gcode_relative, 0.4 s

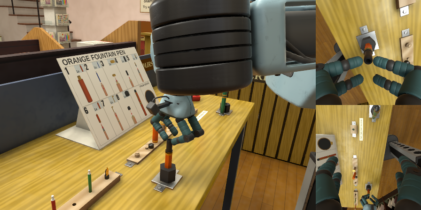R 250 -299 330, 0 0 -100, -97 26 0, 112, tips 19 -66 131, 19 66 131, -19 66 131, -19 -66 131. L 346 79 101, 0 -1 -100, 81 -59 1, 15, tips 19 15 108, 19 -16 108, -19 -16 108, -19 16 108. Base. Camera 305 626 397, 15 -93 -34, -98 -17 4

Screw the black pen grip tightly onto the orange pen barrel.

T1 G91 G1 X0.1 Y-0.3 Z-0.1
T2 G91 G1 X15.3 Y0.9 Z-0.3 A0.5 B0.3 C48.4 S16.9
